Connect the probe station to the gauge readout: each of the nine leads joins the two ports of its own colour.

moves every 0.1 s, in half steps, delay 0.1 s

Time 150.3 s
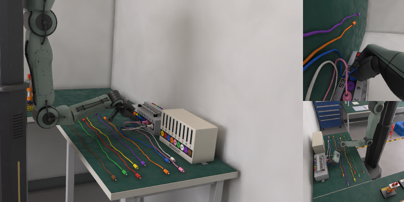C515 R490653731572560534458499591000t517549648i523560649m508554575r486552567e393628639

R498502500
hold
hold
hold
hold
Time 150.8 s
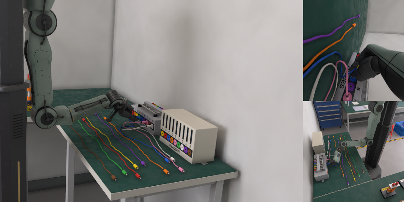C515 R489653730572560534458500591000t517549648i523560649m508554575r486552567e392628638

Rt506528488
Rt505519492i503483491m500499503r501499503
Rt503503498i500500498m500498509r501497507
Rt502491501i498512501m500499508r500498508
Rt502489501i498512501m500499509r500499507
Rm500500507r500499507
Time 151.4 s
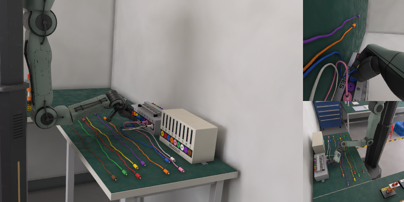C515 R489653730572560534458500591000t518547647i522564649m508552583r487549573e392628638

Rm500499504
Ri500502500m500501502
hold
hold
hold
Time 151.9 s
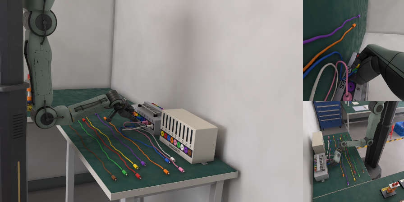C515 R489653730572560534458500591006t519538648i521574650m508553590r487548580e392628638

R501498496
R504494490
R506494489
R504494490
R503496494
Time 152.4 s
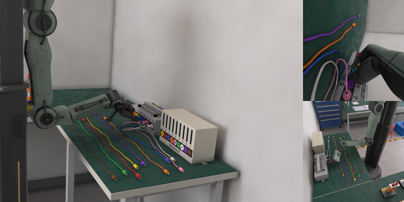C515 R489652728572560534458499591006t519538648i521574650m508553590r487548580e391628638

R500500498
hold
hold
R500494500
R500490502
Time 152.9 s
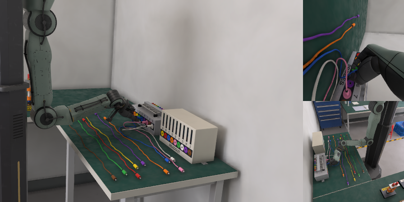C515 R489652728572560534458500591006t519538648i521574650m508553590r487548580e391628638

R500486502
R498486502
R498486502
R500488502
hold
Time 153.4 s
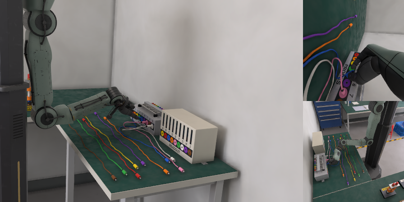C515 R489648728572560534458500591006t519538648i521574650m508553590r487548580e392628638

R500498500
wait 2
R500498498t500501500i500499500
R500496498t500505500i500496500
hold
Rt500504500i500495500
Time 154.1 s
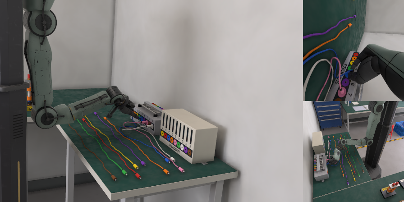C515 R489647728572560534458500591003t519541648i521572650m508553590r487548580e392628639

Rt500504500i501495500
Rt500504500i501495500
Rt500504500i501495500
Rt500503499i500496499r500500499
Rt501512496i502488495m500500497r500501497
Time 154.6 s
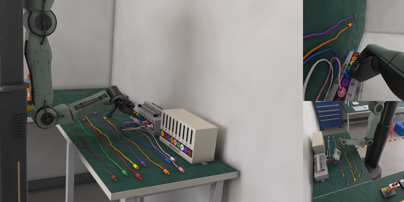C515 R489647728572560534458499591000t520544649i522567651m508553590r487548580e392628639

Rt502520493i503480492m500499496r500500496
Rt502522492i504479491r500500496
R500502500i504479492m500500496r500500497
R500504500m500500496r500500497
R498506500m500500496r500500497
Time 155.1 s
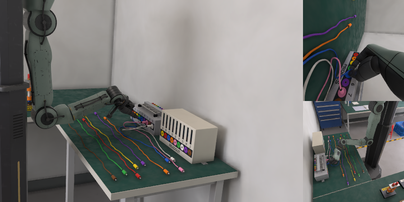C515 R489648728572560534458499591000t519547648i526565650m508552584r487548575e392628639

R498510500t503516494i499483493m500500496r500501497
R498510500t504505499i497497498m500500496r500501497
R498512500t505502500i497499499m500500496r500501497
R500512502m500500497r500501497
R502512502m500501497
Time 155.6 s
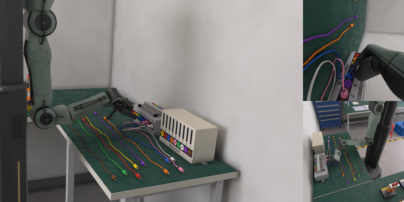C515 R489650728572560534458499591000t514552647i523558648m508552578r487550570e391628638

R504510503r500501498
Rt506501500i500499500m500501501r500501501
R504504503i500499500m500500504r500500503
Rm500499505r500499504
Rm500499504r500499504
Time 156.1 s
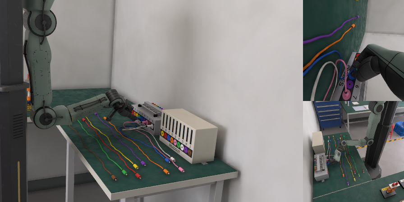C515 R488652728572560534458499591000t513550647i523559649m508553579r487551570e391628638

Rt507503500m500500503
R500500500m500500502
Rm500500502r500499501
hold
hold
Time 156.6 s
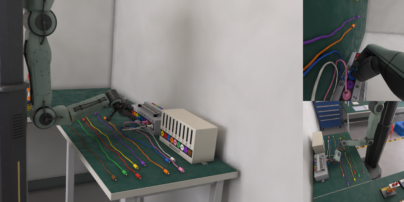C515 R488652728572560534458499591000t513549647i523559649m508552583r487549574e391628638

R500500500
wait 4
Rt507502500i500501500m500500501r500500501
Rt507495501i499507501m500500503r500500503
Rt507489501i498514501m500500505r500500505
Rt505488501i497514501m500500505
Rt501492501r500500503
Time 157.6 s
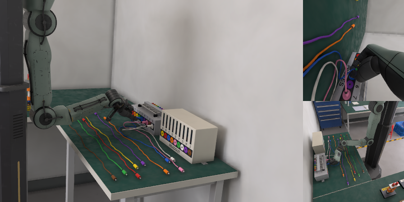C515 R488652728572560534458500591000t519545648i522566649m508552587r487549577e391628638

hold
Ri500501500
hold
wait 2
R502498502499502504500
R503492507497502508500
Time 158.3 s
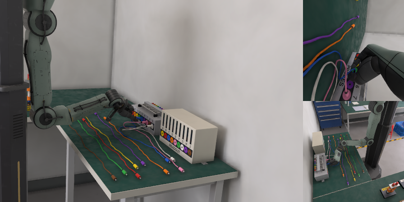C515 R488652728572560534458500591008t520537649i521575650m508552590r487549580e391628638

R505488509494504511500
R505484509491506517500
R509488510491508519500
R516494511493508519500
R519500509493506517500
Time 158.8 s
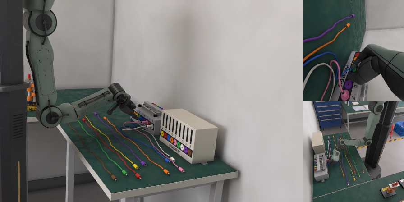C515 R489649730566571527462500593008t520537649i521575650m508552590r487549580e397627642

R515500505494504513500
R508500503497502508500
hold
hold
hold
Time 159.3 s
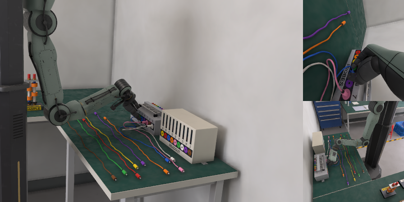C515 R492650731559578522465500594008t520537649i521575650m508552590r487549580e404626646

Rt500502500i500501501
Rt500505500i500498501
Rt500506500i500495500
Rt500506500i501493500
Rt500501500i501493500
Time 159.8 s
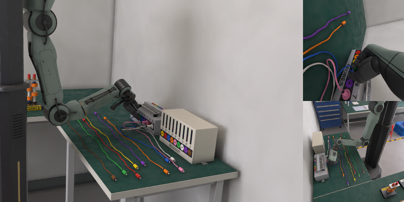C515 R492650731559578522465500594002t520541649i521572651m508552590r487549580e404626646

Rt500502499i501498499
Rt501514495i502487495m500500498r500500498
Rt503526490i504478490m500499496r500500496
Rt504531487i505472487
Rm500500496r500500496
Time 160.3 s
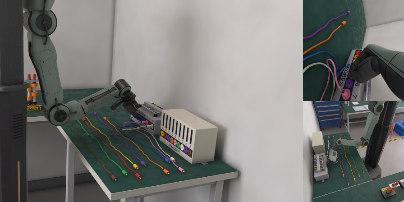C515 R492650731559578522465500594000t520543648i522569650m508552587r487549577e404626646

Rm500500496r500500497
Rm500500496r500500497
Rm500500496r500501497
R500500498500498498500
R498502498503496492500m500500496r500501497
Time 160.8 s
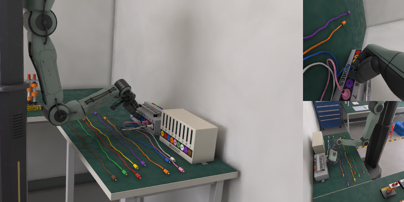C515 R492650731559578522465500594000t519544648i522569650m508552581r487549572e404626646

R498504498506494487500
R499506496507492483500m500501497r500501497
R499508494510492479500
R499510494510490477500
R499508496510490477500m500501499r500501499
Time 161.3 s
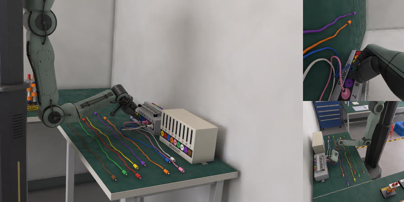C515 R492651730568566531459500591000t519544648i522569650m508553577r487551568e398627643

R501506496509492483500
R502506498506494489500
R502502500
hold
hold
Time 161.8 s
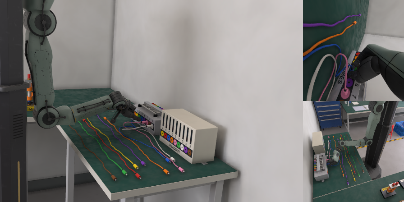C515 R492652730573556538454500589000t520544648i522569650m508554576r487552568e394628639

hold
hold
R508500501t505530487i506470486
R514500500t505532486i506469485
R516500503
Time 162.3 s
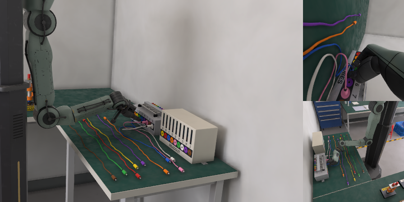C515 R493652730573557538454500589000t520544648i522569650m508554576r487552568e394628640

R518498503
R518498503
R518498503
R520498503
R524498504
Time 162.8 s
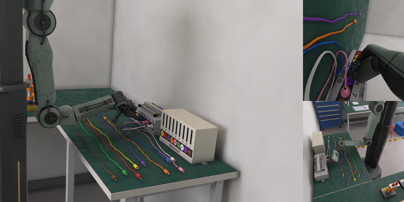C515 R494652730572557539453500588000t520544648i522569650m508554576r487552568e396628641

R526498504
R530498505
hold
hold
R522500504
